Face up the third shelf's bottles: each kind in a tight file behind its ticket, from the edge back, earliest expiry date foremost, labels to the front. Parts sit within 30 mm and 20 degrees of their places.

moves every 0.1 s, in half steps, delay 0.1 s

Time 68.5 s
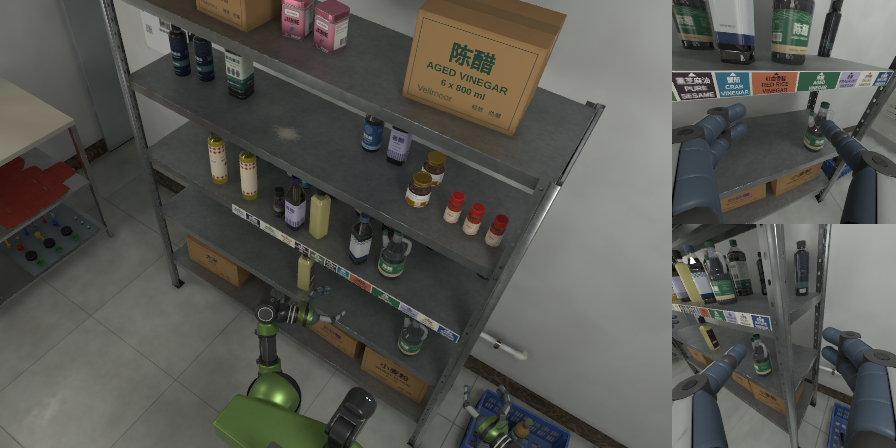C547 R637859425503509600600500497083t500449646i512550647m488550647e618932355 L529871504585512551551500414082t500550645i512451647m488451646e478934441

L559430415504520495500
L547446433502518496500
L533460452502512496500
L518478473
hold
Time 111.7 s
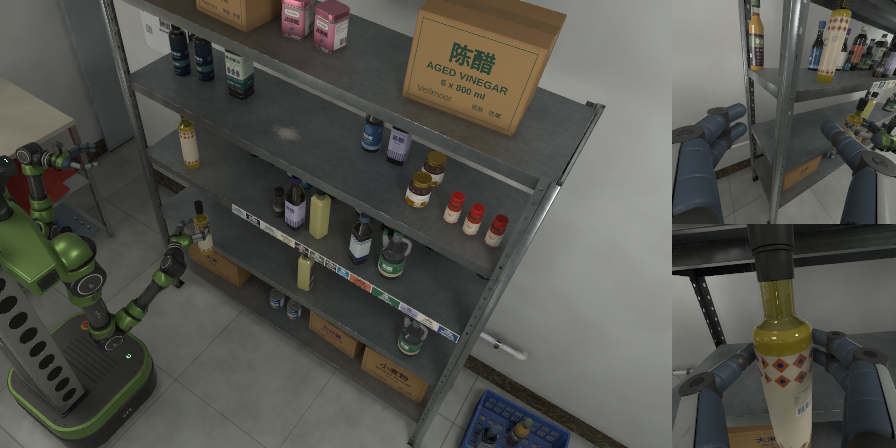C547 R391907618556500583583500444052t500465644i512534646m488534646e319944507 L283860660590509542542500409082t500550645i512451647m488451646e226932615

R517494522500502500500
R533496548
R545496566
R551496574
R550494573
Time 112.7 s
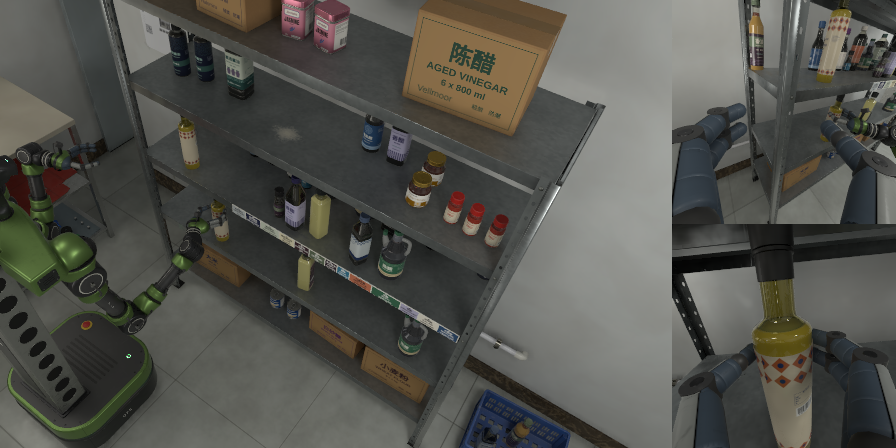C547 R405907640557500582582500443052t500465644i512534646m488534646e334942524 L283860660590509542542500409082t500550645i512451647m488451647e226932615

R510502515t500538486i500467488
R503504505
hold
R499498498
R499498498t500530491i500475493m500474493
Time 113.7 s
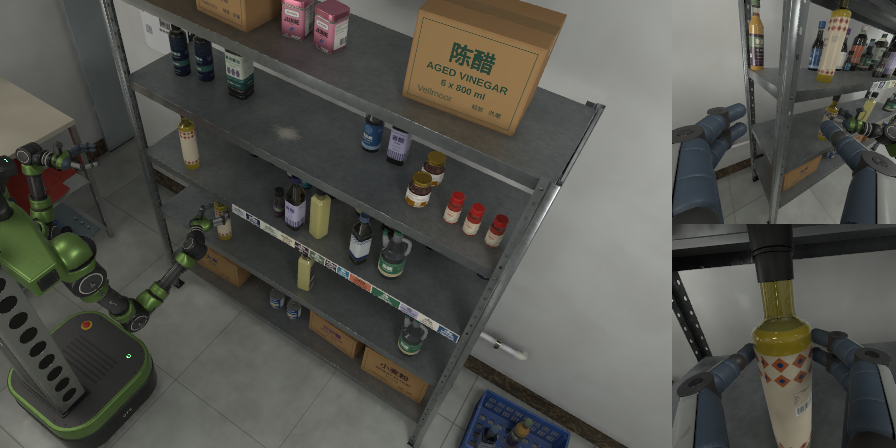C547 R407908642557500582582499443058t500462645i512537646m488537646e336941527 L283860660590509542542500409082t500550645i512451647m488451647e226932615

Rt500490500i500511500m500511500
Rt500492500i500511500m500511500
Ri500508500m500507500
Ri500502500m500502500
hold
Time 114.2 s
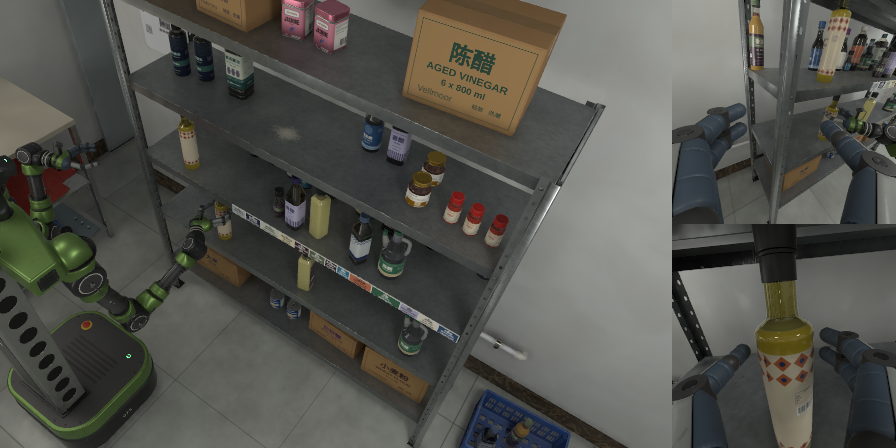C547 R407909643557500582582499443076t500453645i512547647m488547646e336941527 L283860660590509542542500409082t500550645i512451647m488451646e226932615

Rm500499500
Rt500500501
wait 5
R501500497
hold
hold
R499500498
hold
hold
R495498492
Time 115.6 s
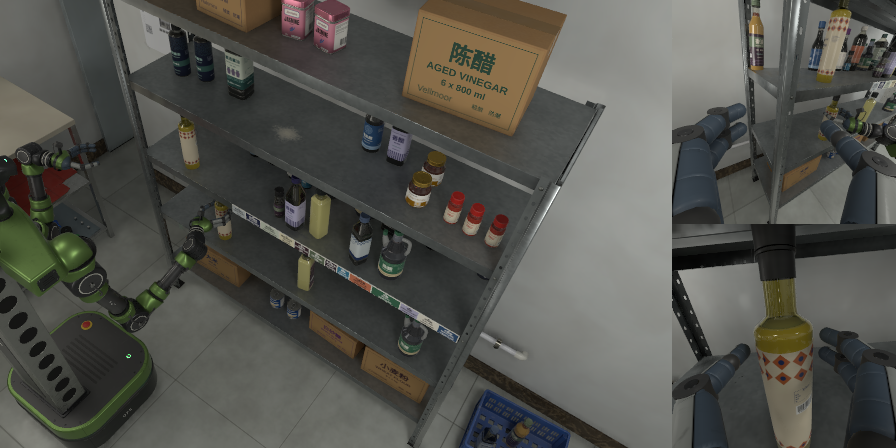C547 R407909642557500582582499443076t500453646i512547647m488546646e336941527 L283860660590509542542500409082t500550645i512451647m488451646e226932615

R487498480
R475498461
R462498446
R452494429501502502500
R446488421499502503500
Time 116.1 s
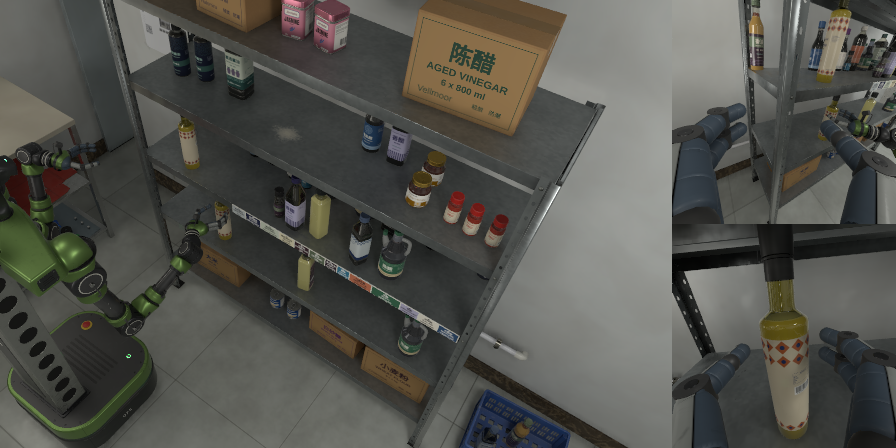C547 R403909636557500582582499443076t500453646i512547647m488546646e333942523 L283860660590509542542500409082t500550645i512451647m488451647e226932615

R447468422496504505500
R453442435493506504500t500496500i500503500m500504500
R466408455488510508500
R478382474485514510500i500503500
R486364485484516513500
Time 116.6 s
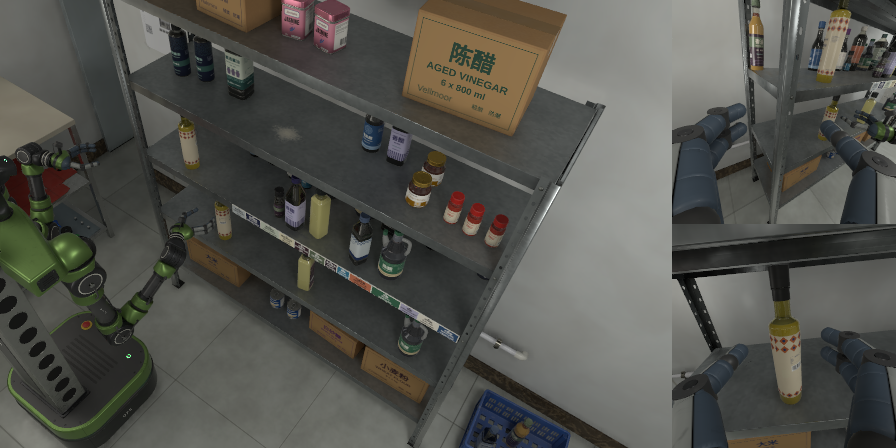C547 R392896622561508579579500439082t500450646i512549647m488549646e327944516 L283860660590509542542500409082t500550645i512451647m488451647e226932615

R488360489485518514500
R490358488484518515500
R490358488485518517500
R491360489485518517500
R494370494486518516500
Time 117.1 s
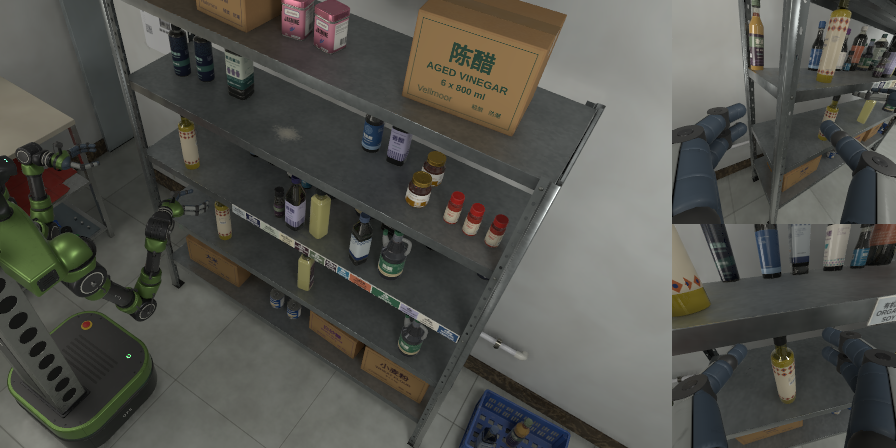C547 R391869620568522570572500430083t500450646i512549647m488550646e342937537 L283860660590509542542500409082t500550645i512451647m488451646e226932615

R504396509489514512500
R519426526491510508500
R534458545
R544480557
R549494564
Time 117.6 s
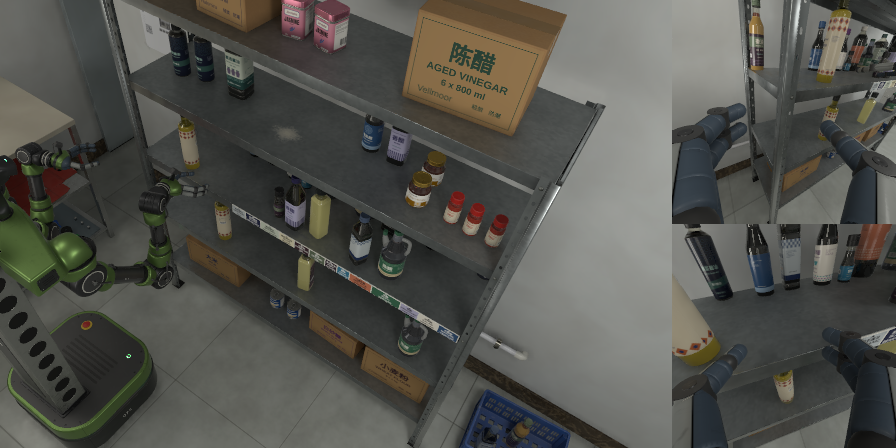C547 R394851625572531562566500424083t500450646i512549647m488550646e356919562 L283860660590509542542500409082t500550645i512451647m488451647e226932615

R551498567
R551500567
R552500566
R552500566
R552498566
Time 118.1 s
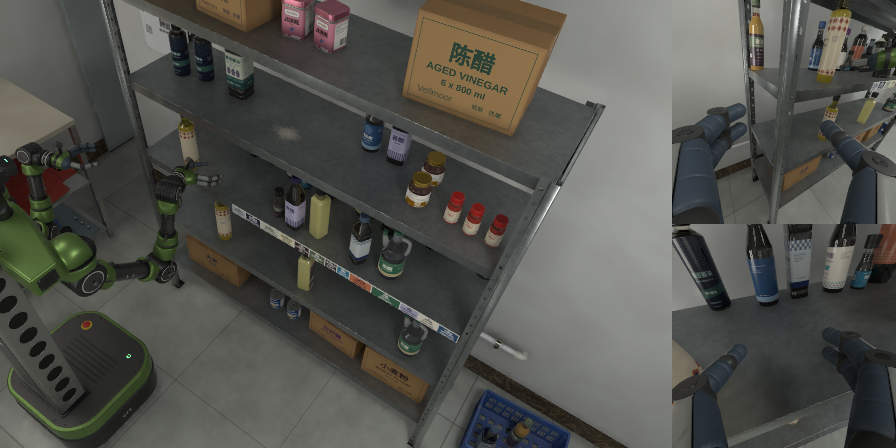C547 R405851640572532562565500424083t500450646i512549647m488550646e359914565 L283860660590509542542500409082t500550645i512451647m488451647e226932615

R551498567
R550498566
R550498566
R550498566
R549498564
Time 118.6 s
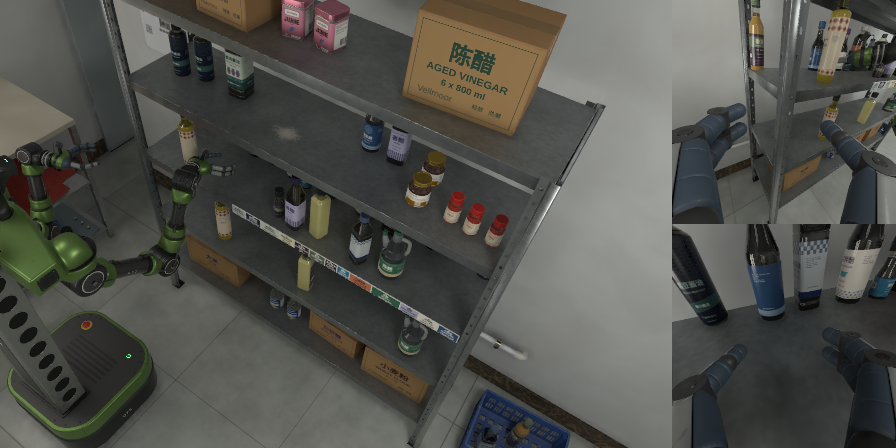C547 R416851654572532562565500424083t500450646i512549647m488550646e362908569 L283860660590509542542500409082t500550645i512451647m488451647e226932615

R545500559
R535498546
R525498531
R513498516
R506498506
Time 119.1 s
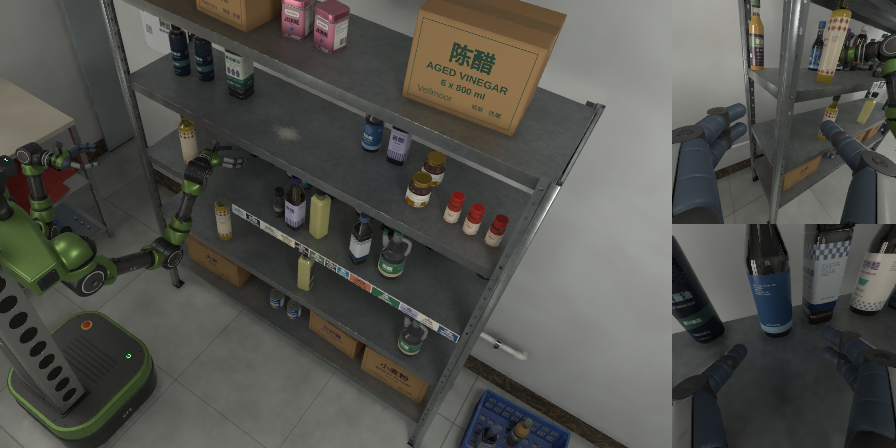C547 R424852665572532562566500424083t500450646i512549647m488550646e365901573 L283860660590509542542500409082t500550645i512451647m488451646e226932615

hold
R500498500
hold
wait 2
R505498504
R510498512501498502500
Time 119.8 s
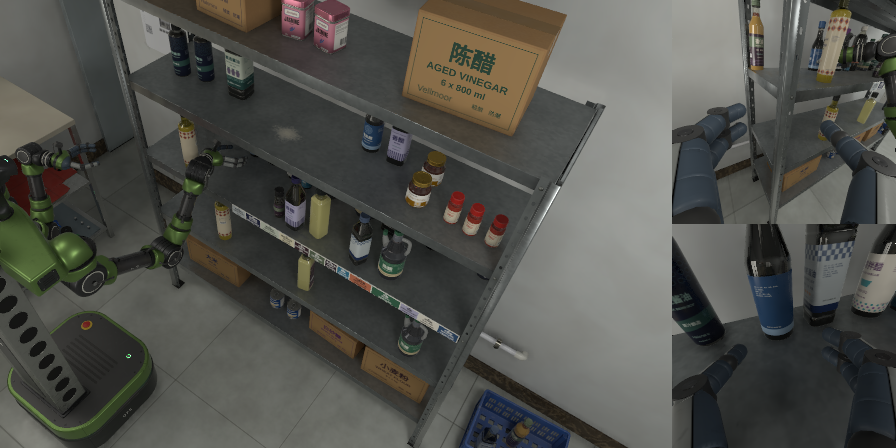C547 R425851666572531562566500425083t500450646i512549647m488550646e365901573 L283860660590509542542500409082t500550645i512451647m488451646e226932615

R521498525
R530498535
R537498543502498499500
R539498546502496499500
R539498542
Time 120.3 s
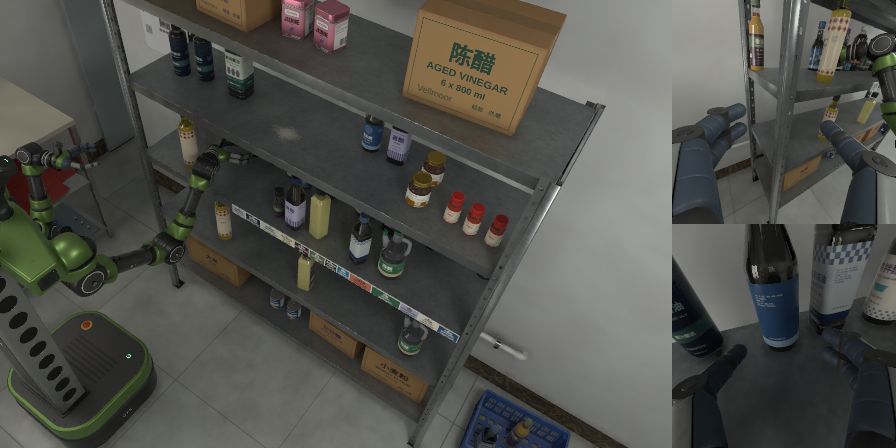C547 R430851673571531563567500425083t500450646i512549647m488550646e367896575 L283860660590509542542500409082t500550645i512451647m488451646e226932615

R535498535
R533498529
R532498527
R531496525
R527498523
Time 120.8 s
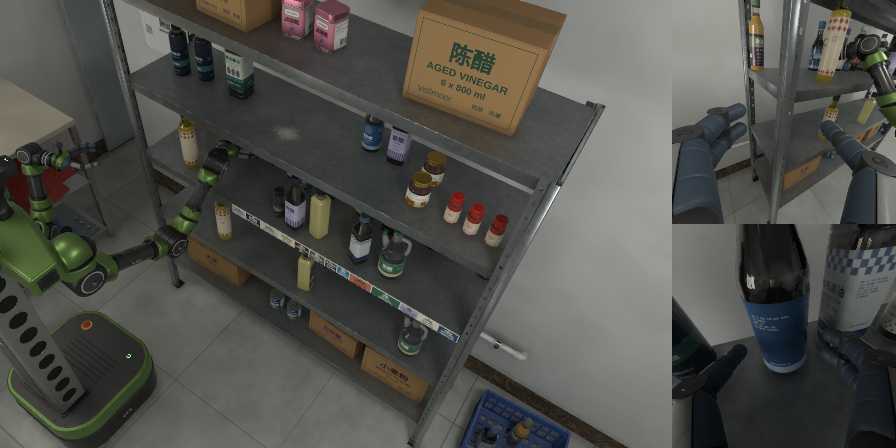C547 R438851681570531564567500426083t500450646i512549647m488550646e370889578 L283860660590509542542500409082t500550645i512451647m488451647e226932615

R521498517
R515500512
hold
hold
hold
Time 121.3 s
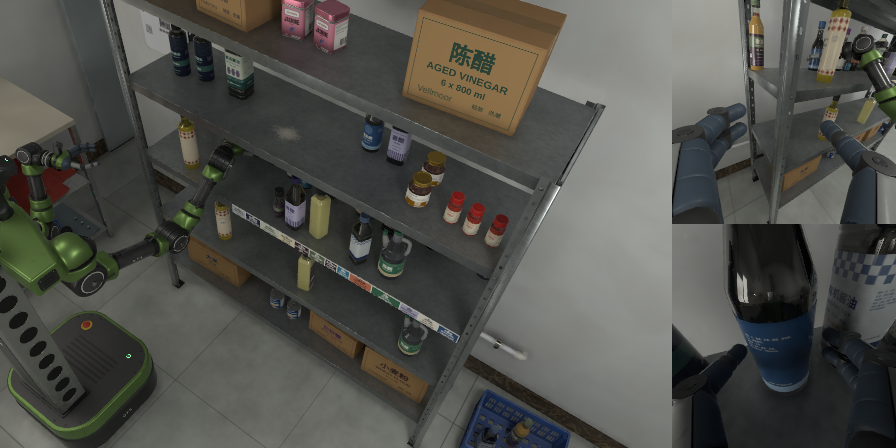C547 R441851684570531564567501426083t500450646i512549647m488550646e372884579 L283860660590509542542500409082t500550645i512451647m488451646e226932615

Rt500503500i500496500m500495500
Rt500504500i500495500
Ri500495500m500495500
Rt500504500i500495500m500495500
Rt500504500i500495500m500495500
Rt500504500i500495500m500495500
Rt500504500i500495500m500495500
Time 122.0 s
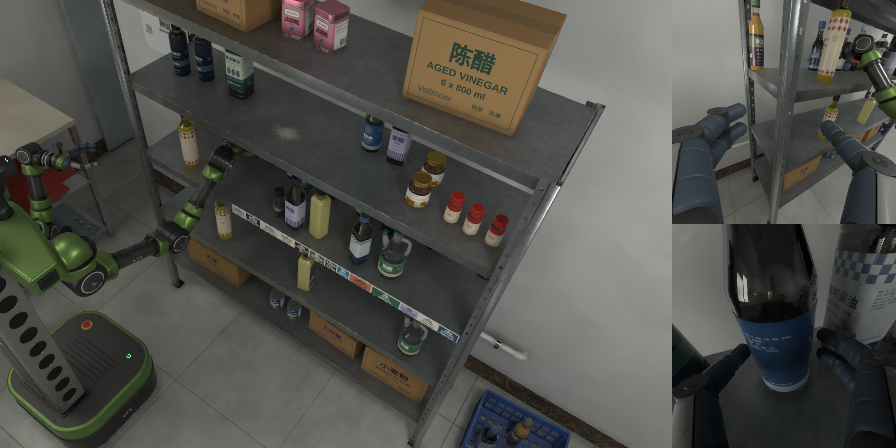C547 R441851684570531564567501426071t500455646i512543647m488543646e372884579 L283860660590509542542500409082t500550645i512451647m488451646e226932615

Rt500505500i500495500m500495500
Ri500495500m500495500
Rt500505500i500495500m500495500
Rt500499500i500495500m500495500
Rt500501500i500499500m500499500
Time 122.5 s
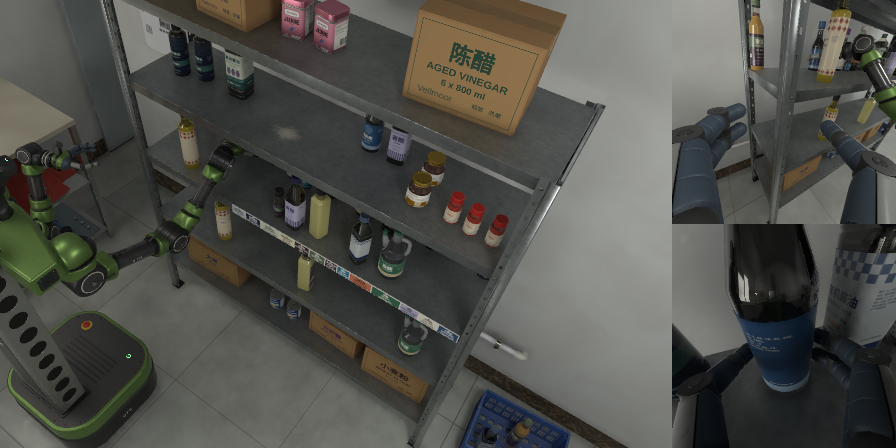C547 R441851684570531564567501426060t500460646i512537647m488537646e372884579 L283860660590509542542500409082t500550645i512451647m488451647e226932615

Rt500516497i500489498m500489498
Rt500533491i500478495m500478495
Rt500542484i500469491m500469491
R501492497
R501486497t500540485i500466490m500466490
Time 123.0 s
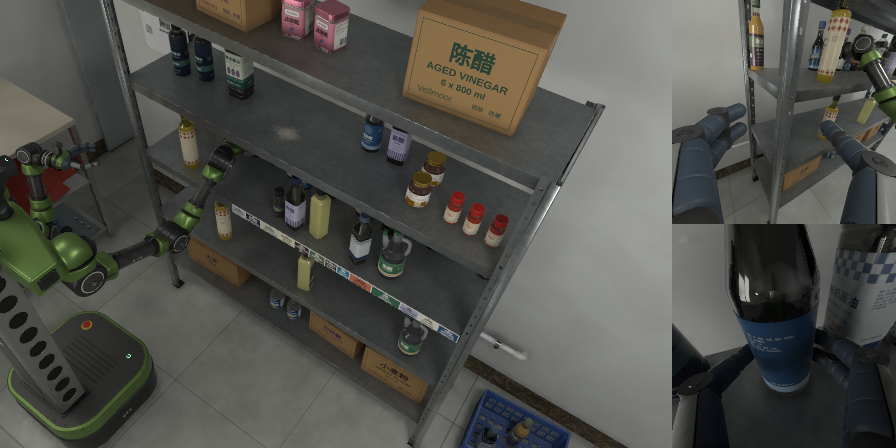C547 R441851685570531564567500426055t500463645i512535646m488535646e372884579 L283860660590509542542500409082t500550645i512451647m488451647e226932615

R501478497
R500468496
R497464495
R497468495
R497478495
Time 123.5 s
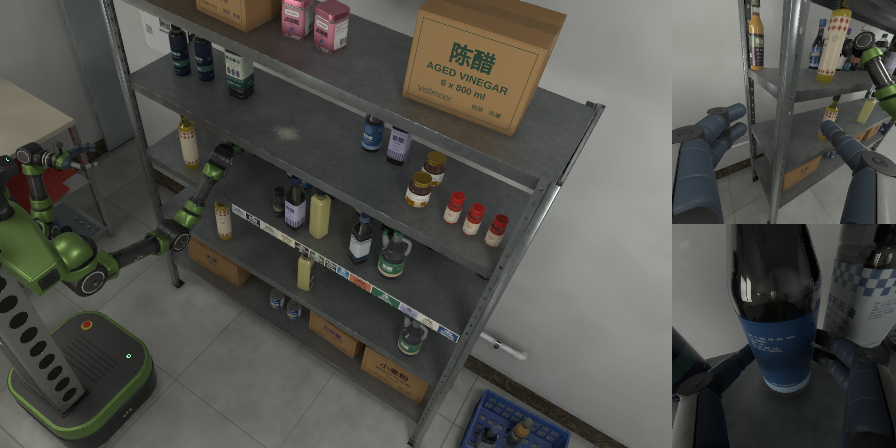C547 R442849685570531564567500426055t500463645i512535646m488535646e373882579 L283860660590509542542500409082t500550645i512451647m488451647e226932615

hold
hold
hold
hold
hold
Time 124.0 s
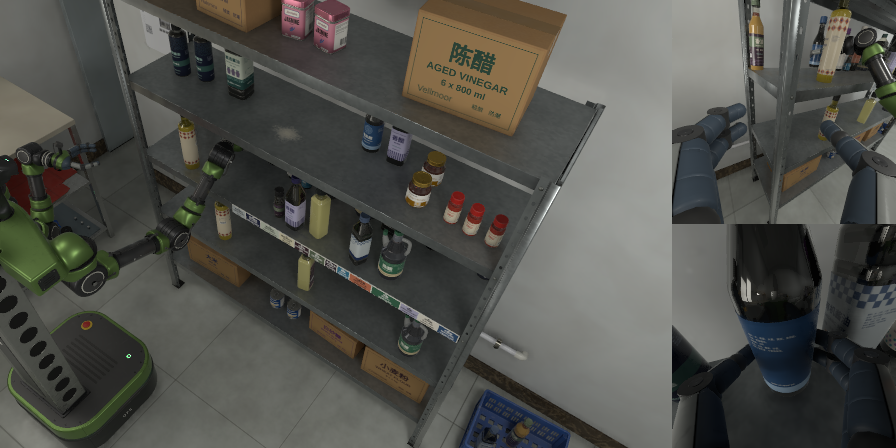C547 R442847684570531564567501426055t500463645i512535646m488535646e373881580 L283860660590509542542500409082t500550645i512451647m488451647e226932615

R496492498
R495492496
hold
hold
hold
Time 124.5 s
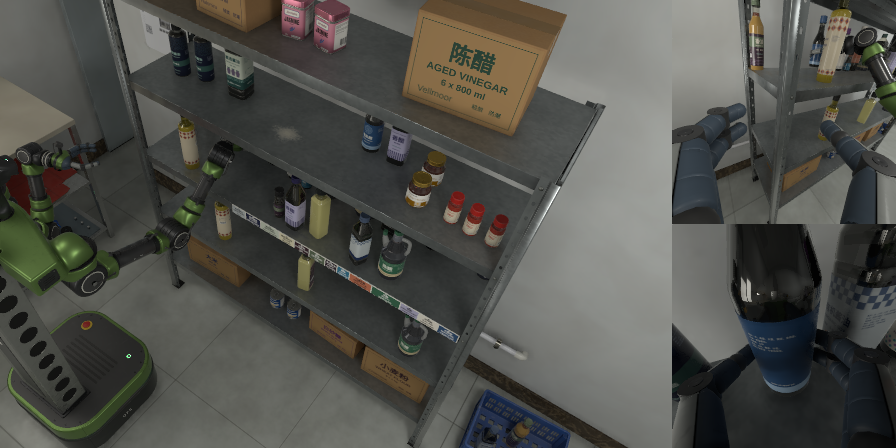C547 R441846684570531564567501426055t500463645i512535646m488535646e373881580 L283860660590509542542500409082t500550645i512451647m488451646e226932615

hold
R492494491 L503494491500504500500t500502500i500498500m500498500
R484494482 L508490483502512499500
R467494467 L518482469501522497500
R453496454 L527476457501532497500
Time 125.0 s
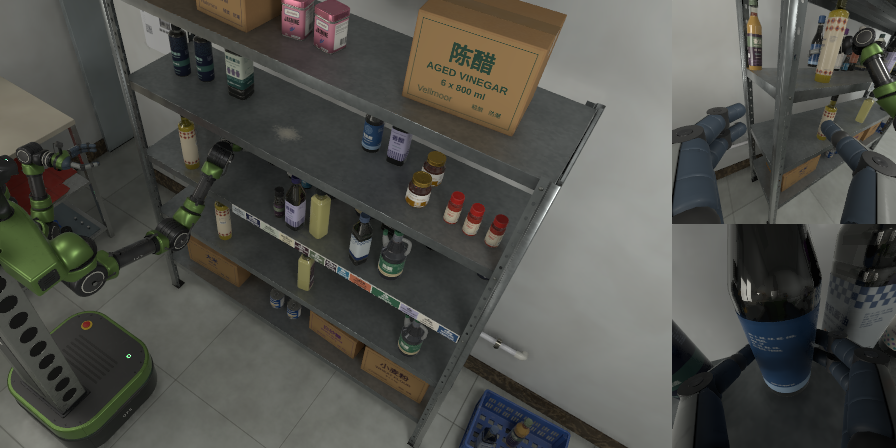C547 R440846684570531564567501426055t500463645i512535646m488535646e373882580 L283859659591509540540500408084t500551645i512450647m488450647e226932615

R440494437 L535470447501538497500
R434496424 L538468442501542497500
R428496408 L540466441502544496500
R424496397 L542464440502546496500
R421496389 L542464440500546496500
